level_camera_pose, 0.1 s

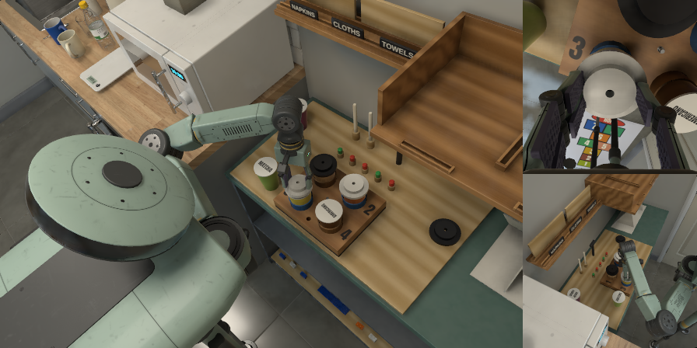R -103 974 676, -5 99 -12, 92 0 -38, 53. Base. Camera 1128, -17 79 58, 98 21 0
R474744419495599488592500462053 B500500500

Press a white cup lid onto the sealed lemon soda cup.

R474744418495599488593500463043
